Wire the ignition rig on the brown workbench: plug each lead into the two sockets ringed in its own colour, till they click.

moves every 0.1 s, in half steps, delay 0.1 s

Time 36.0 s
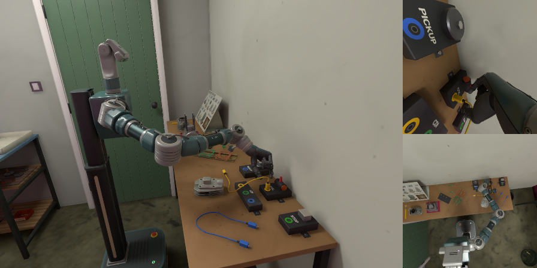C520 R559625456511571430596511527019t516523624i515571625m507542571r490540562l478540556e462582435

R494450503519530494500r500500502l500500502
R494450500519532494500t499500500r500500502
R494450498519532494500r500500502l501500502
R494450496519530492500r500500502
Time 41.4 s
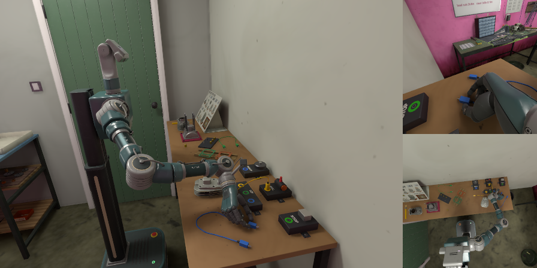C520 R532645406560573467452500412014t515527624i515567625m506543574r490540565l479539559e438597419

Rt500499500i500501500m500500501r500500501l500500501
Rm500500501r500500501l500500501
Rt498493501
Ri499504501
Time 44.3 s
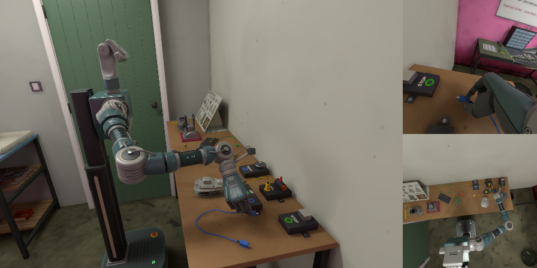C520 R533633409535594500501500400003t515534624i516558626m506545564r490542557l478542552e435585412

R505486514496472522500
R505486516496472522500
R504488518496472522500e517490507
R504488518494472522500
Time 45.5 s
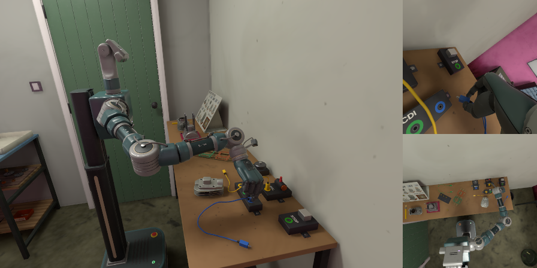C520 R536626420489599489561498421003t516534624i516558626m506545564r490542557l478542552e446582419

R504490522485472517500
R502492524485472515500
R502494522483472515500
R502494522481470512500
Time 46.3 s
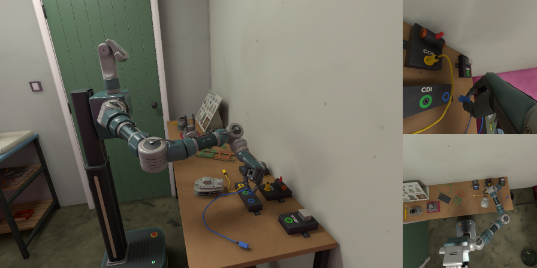C520 R538624428480587456589497455003t516534624i516558626m506545564r490542557l478542552e451582422

R500502524479472508500e504496502
R500508522479472506500
R499514516480472504500
R497516510482476504500
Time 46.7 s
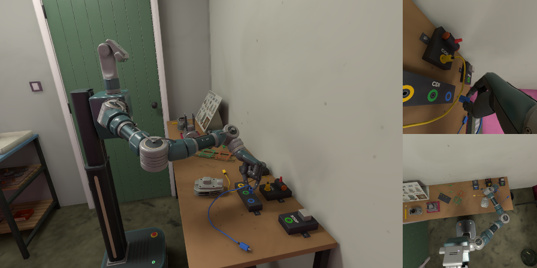C520 R539625432487578438597497476003t516534624i516558626m506545564r490542557l478542552e451582422

R496514506484482503500
R496510504488486501500
R496510502492490499500
R496508502
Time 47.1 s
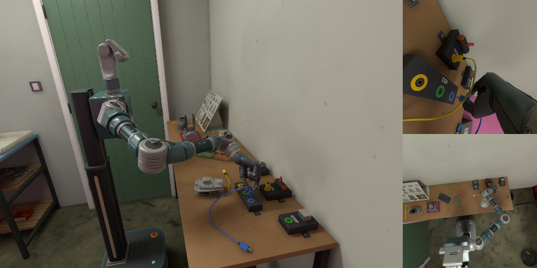C520 R540627432495570429599497489003t516534624i516558626m506545564r490542557l478542552e449583421

R498508502
hold
hold
hold
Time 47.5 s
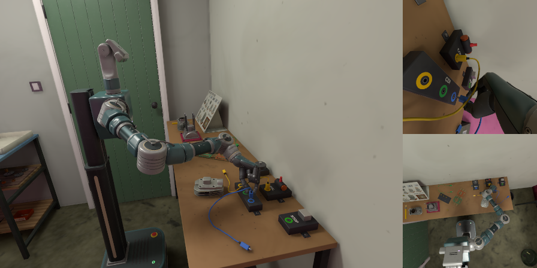C520 R540629432496570428599496490003t516534624i516558626m506545564r490542557l478542552e449584421

hold
hold
hold
R500502504493500507500
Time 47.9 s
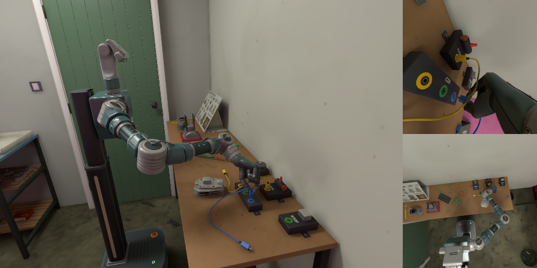C520 R540629432496570429599496490003t516534624i516558626m506545564r490542557l478542552e449584421

R501506506489500515500
R503508506491500515500
R502508504493500511500
R500504502496500506500
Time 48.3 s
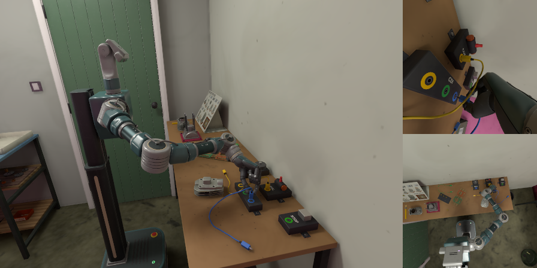C520 R540630433489565424599505490003t516534624i516558626m506545564r490542557l478542552e453585425

R498504502
R496506502
R496510500
R496512500
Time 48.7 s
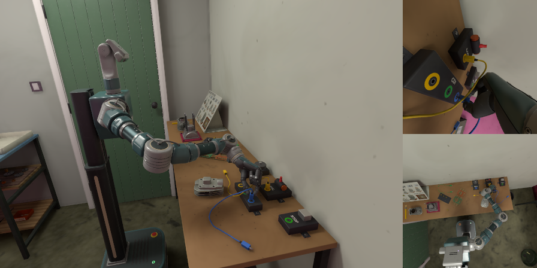C520 R540632433488563424599506490003t515534624i516558626m506545564r490542557l478542552e453585426

R494512500t501509498i502490497r500501499
R494512501t502511497i502488496m500500499l500500499
Rt502512496i502487495
Rt503514496i503485495
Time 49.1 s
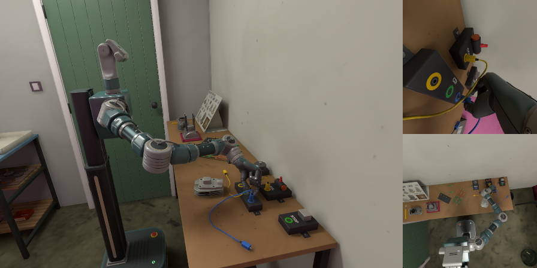C520 R540632433489563423599506490002t513535624i516559626m506545564r490543557l478542552e453586426

Rt504515495i503483494m500500499r500501499
Rt504515495
Ri503482493
Rt504515495i503481493
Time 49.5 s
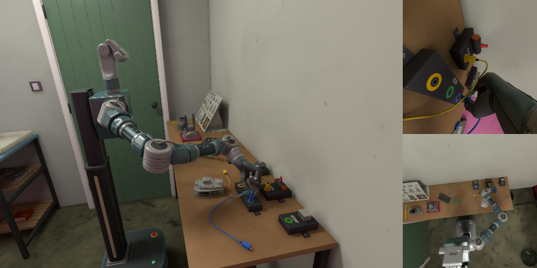C520 R540633433489563423599506490001t512536624i516559626m506545563r490543556l478542551e453586426

R494510501501500506500t504516495
R492514503501500512500
R492516505501500512500
R492516505501500510500
R490514501i504479492
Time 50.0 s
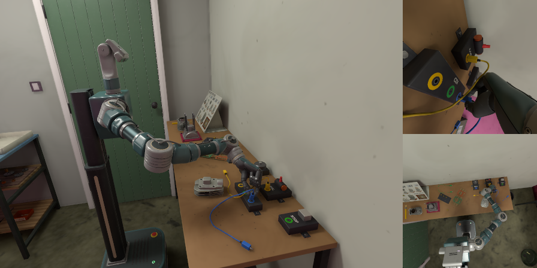C520 R540633433485563424599511490000t511537623i515560626m506545563r490543556l478542551e454586427

R488514497
R488514495
R490514495
R492516499
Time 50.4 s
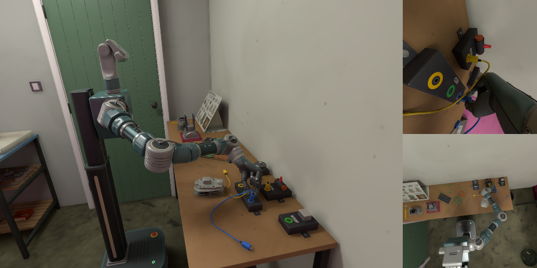C520 R540633433485563424599512490000t512537623i516560626m506545563r490543556l478542551e454585427

R492514503
hold
R490514503
hold
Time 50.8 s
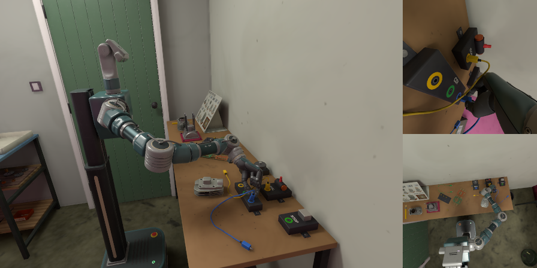C520 R540633433485563424599512490000t512538623i516560626m506545563r490543556l478542551e454585427

hold
R492506501500500500500
R492498501500500498500t505514495i503480492
R494492501500500496500
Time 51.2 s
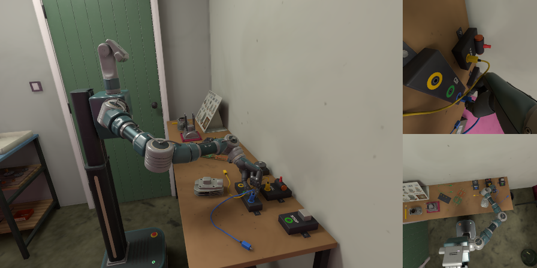C520 R540632433485563423599511490000t513537624i517560626m506545563r490543556l478542551e454585427

R496488502500500496500
R498486502500500496500t502514495i502482493
R500484504499500494500t502510497i501487496
R500488504t501506498i500491497
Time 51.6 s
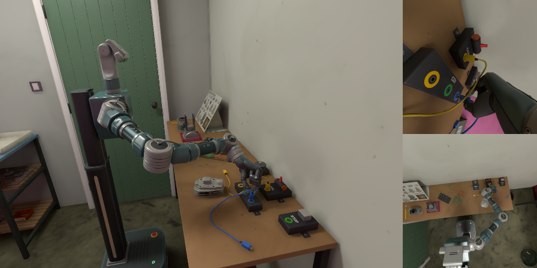C520 R540630433487563424599508490002t514536624i517559626m506545563r490543556l478542551e453585426

R498492502m500500501r500499501
Rl501500501
Rm500500502
hold
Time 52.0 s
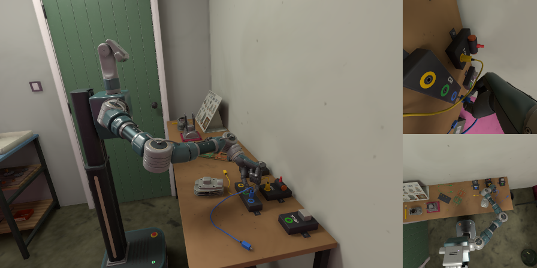C520 R540629433488563423599507490003t514534624i516558626m506545564r490542557l478542552e453585426

hold
R498504502492500497500e504498504
R498508502487500493500
R498508502487500493500
R496510502490500495500
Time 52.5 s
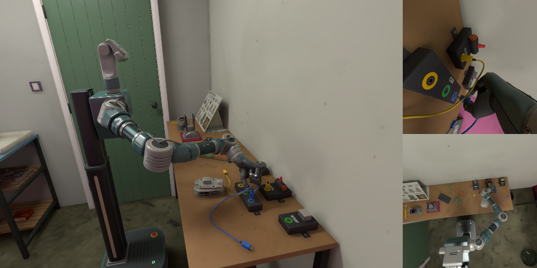C520 R540630433490559420599503490003t514534624i516558626m506545565r490542557l479542552e454585427

R496508502494500498500
R498506502
R496506500
R496510500
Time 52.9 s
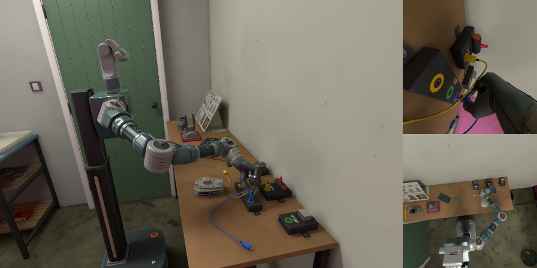C520 R540632433491556418599501490003t514534624i516558626m506545565r490542557l479542552e454586427

R494510500
R496510502t502508498i501491497r500500501
R496508502t502510498i501489497m500500499r499500500
R496508502500500502500t503511497i502488496r500500499
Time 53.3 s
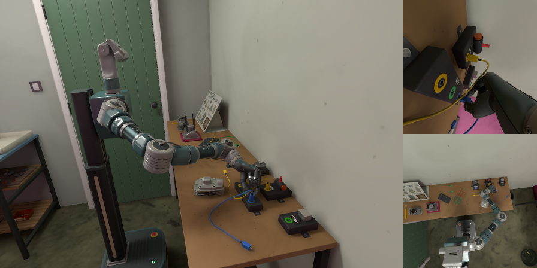C520 R540633432491556417599500490003t513534624i516559626m506545565r490542558l479542552e454587427

Rt503512497i502486496l500500499
Rt504513496i503484495m500500499r500501499
Rt504515495i503483494r500501499
hold
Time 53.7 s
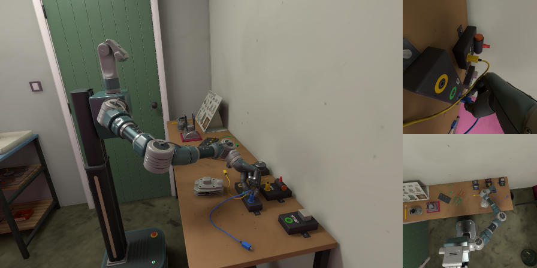C520 R540633433491556417599501490002t512535624i516559626m507545564r490543556l478542551e454587427

Rt504518494i503480492
R494512500501500510500t505525490i505472487
R492516499503500516500t506526489
R492518499503500518500t506526489
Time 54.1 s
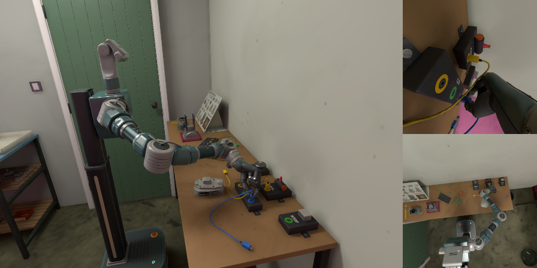C520 R540634433489556418599504490001t512536624i516559626m507545563r490543556l478542551e454587428

R490520497503500518500i505471486
R488520497503500514500
R488520497501500510500
hold
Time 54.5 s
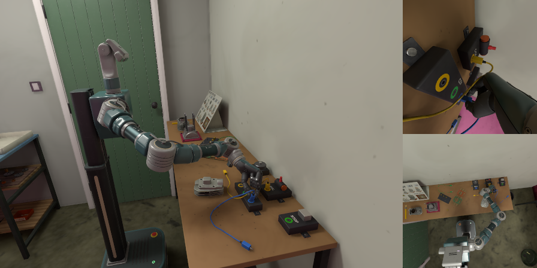C520 R540634433485555418599513490000t511538623i516560626m507545563r490543556l478542551e456586429

hold
hold
R484516497
R484512497
R484510497
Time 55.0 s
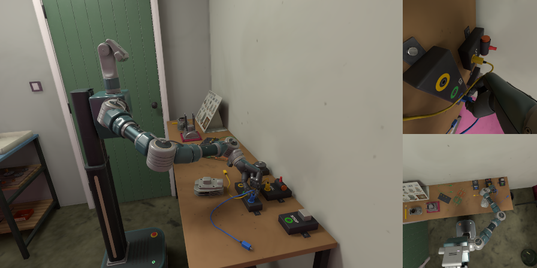C520 R540634433484555418599514490000t511538623i516561626m507545563r490543556l478542551e455586429

R486508497
hold
hold
hold
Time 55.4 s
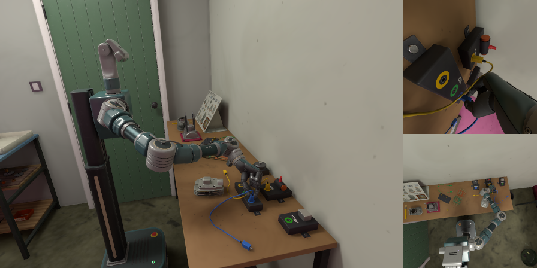C520 R540634433484555418599514490000t513538623i516560626m507545563r490543556l478542551e455586429

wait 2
R488514497
R486518497
R486520497
R486522495
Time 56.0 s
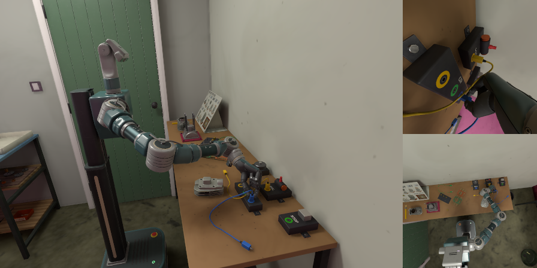C520 R540634433484555418599514490000t513538623i516561626m507545563r490543556l478542551e455586429

hold
R486522495
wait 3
R486526495501502510500t506528487i507466483
R486528495501502514500t506529486i507465482m500500499
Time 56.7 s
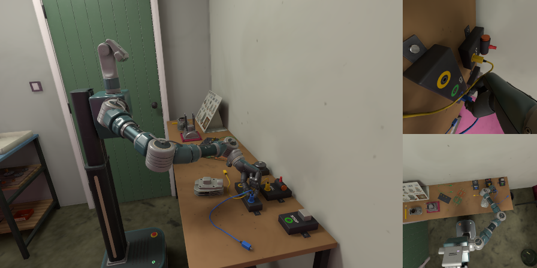C520 R540634433484555418599513490000t513538623i515561626m507545563r490543556l478542551e455586429

R486528495503502514500
R484530495503500514500i507464482
hold
hold
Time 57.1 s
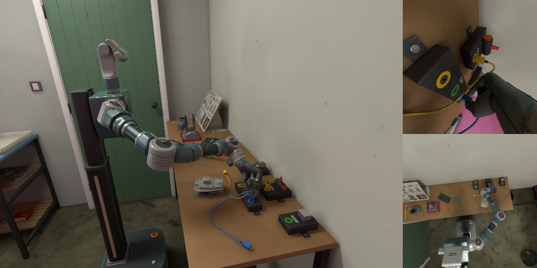C520 R540634433481555418598519490000t512538623i515561626m507545562r490543556l478542551e456586430

hold
R483532493501502510500t507530485i508462480
R481534492501502514500t507531485
R479536492503502516500
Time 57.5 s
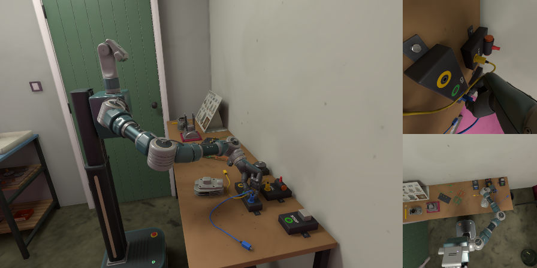C520 R540635433480554418597521490000t511539623i515562627m507545562r490543556l478542551e457586430

R479536492
R481532490501500510500
hold
hold
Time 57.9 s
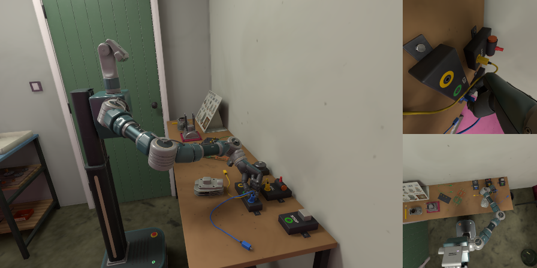C520 R539636433479554418597523491000t507541622i515563627m507545562r490543556l478542551e457587431

R479532490
R479534490
R479536490
R479536490
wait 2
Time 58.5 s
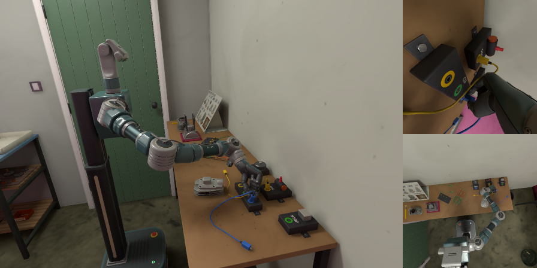C520 R539636433479554418597523491000t507541622i515564627m507545562r490543556l478542551e457587431

R486520495
R492506497
R494498500
R496490502
R496490502
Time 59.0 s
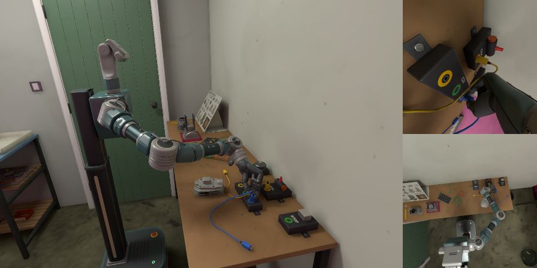C520 R540635433477554419596526490000t510541622i515563627m507545562r490543556l478542551e457586431

hold
hold
R494496501
hold
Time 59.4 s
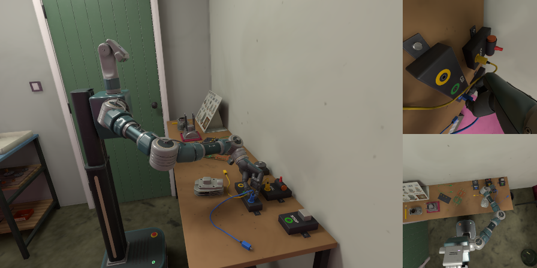C520 R539634433477554419596527490000t512540623i515563627m507545562r490543556l478542551e457586431

hold
R496496502
R496494502
hold
